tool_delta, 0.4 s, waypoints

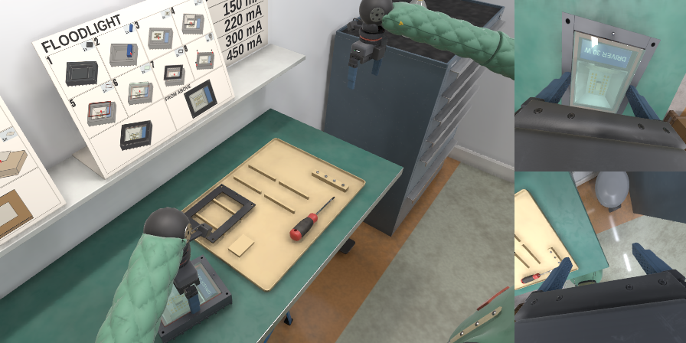R 314 627 1098, 0 100 0, 75 0 67, 110. L -181 808 488, 0 100 -1, 56 -1 -83, 101. Camera 863, -1 68 74, 100 2 0

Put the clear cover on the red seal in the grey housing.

L499500500500500501509
